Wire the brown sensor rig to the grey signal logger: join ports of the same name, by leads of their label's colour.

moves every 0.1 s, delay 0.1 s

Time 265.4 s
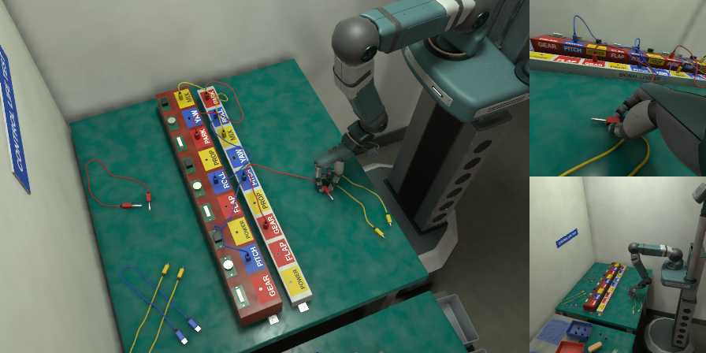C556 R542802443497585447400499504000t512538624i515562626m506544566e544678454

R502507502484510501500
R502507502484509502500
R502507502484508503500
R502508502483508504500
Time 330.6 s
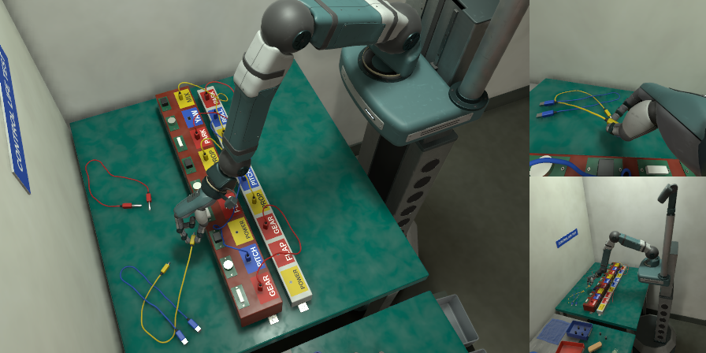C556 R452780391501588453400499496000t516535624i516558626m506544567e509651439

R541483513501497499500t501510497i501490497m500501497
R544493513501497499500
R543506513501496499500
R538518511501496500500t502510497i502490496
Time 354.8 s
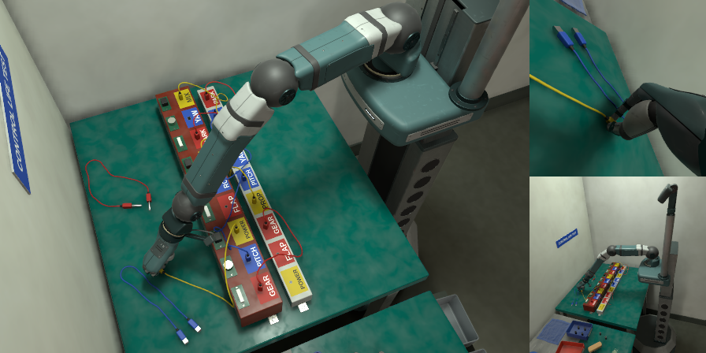C556 R429802380484598513436499423000t515537624i517558627m507543569e502685432

R500484500t501506498i500491497m500500497
R500489500t501505499i500492498m500501498
R500496500t501506499
Rt501507498i501493498m500500501
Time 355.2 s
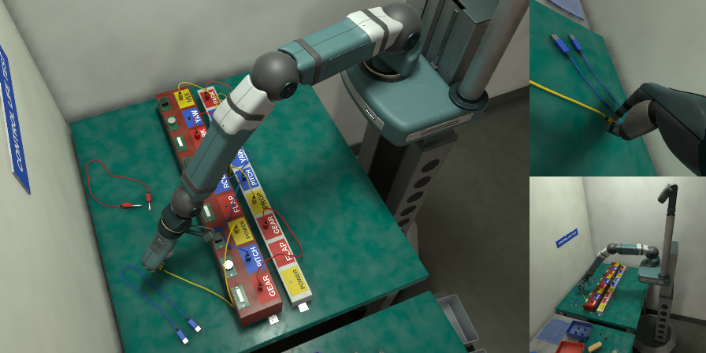C556 R429797380484598513436500423000t515536624i516558626m507544566e502680432

hold
R502498500
R509489498500499500500
R518478496500498500500
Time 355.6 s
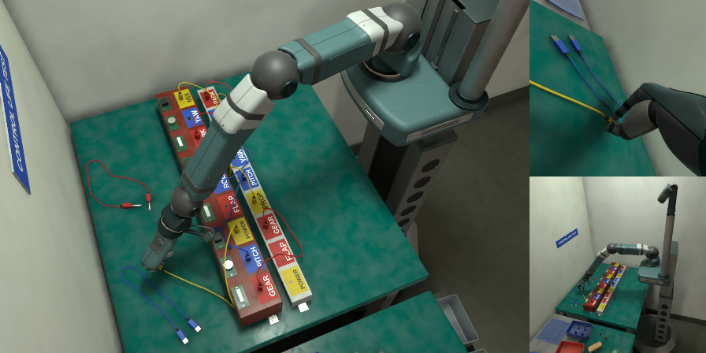C556 R430796380484598513436500423000t516536625i516558627m507544566e503679432

R526469494500497500500
R532465493500496499500
R535464492500496499500i501492497
R537465491500496499500t501508498i502491497
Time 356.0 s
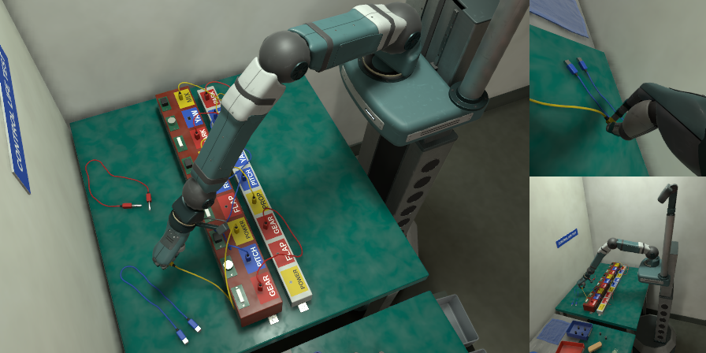C556 R440784377483598512440500420000t516536624i516558627m507544566e508664431

R540467491500495499500t501509498i502490497m500501499
R542470491500495499500t501511497i502489497m500501498
R544474490500494499500t501512496i502488496
R545477490500494499500t501512496i502486495m500500498
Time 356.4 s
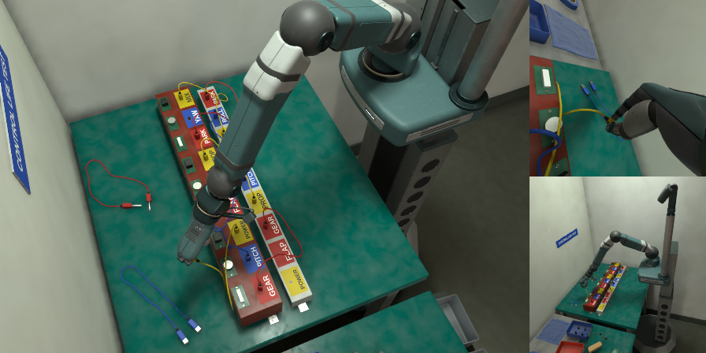C556 R457769374483598510446499416000t516536625i516558627m507545565e518647431

R548482490500494498500
R550487491500493498500
R551494492500492499500m500500499
R551501494500492499500
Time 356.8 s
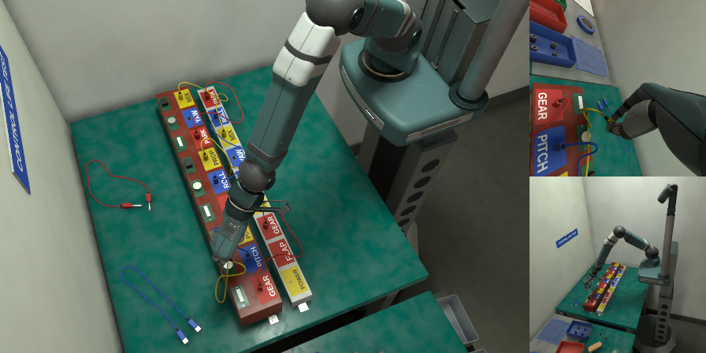C556 R478761370483598508455500411000t516536625i516557626m507545564e529636431

R550510496500492499500t501510497i502489496
R549518498500493499500t501511497i502488496
R546526501500493499500t501512496i502487495
R542531502500494499500
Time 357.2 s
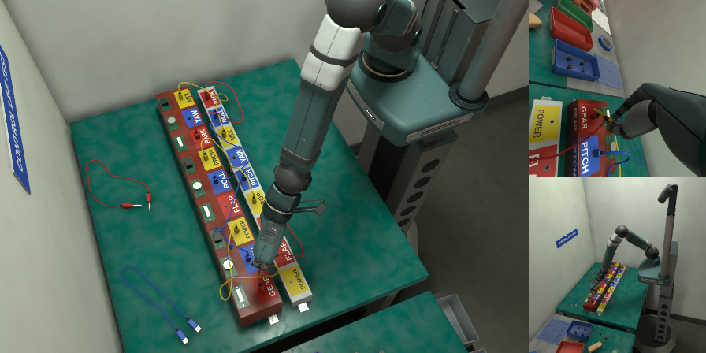C556 R499765369483598506466500406000t516536625i517558626m507545563e536634427

R537536503500495499500t501510497i501488496
R532538504500495499500t501509497i501490497
R523537503500496499500t501508497i501491497
R514534502t500509497i501489497
